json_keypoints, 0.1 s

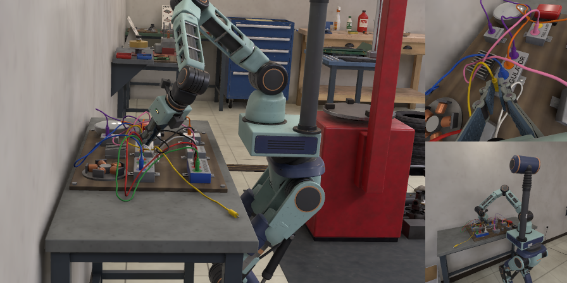R 425 222 76, 43 -52 -74, -77 -64 0, 11. Base. Camera 440 2002 548, -12 -96 -25, -99 11 5
{"arm": {"points": [373.3, 284.7, 164.5, 436.9, 232.2, 76.1, 413.3, 212.6, 76.0]}, "base": [0.0, 0.0, 0.000]}

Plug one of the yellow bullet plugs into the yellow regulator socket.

{"arm": {"points": [373.2, 284.7, 156.5, 432.8, 228.8, 68.1, 417.4, 216.0, 68.0]}, "base": [-0.1, -0.1, 0.000]}
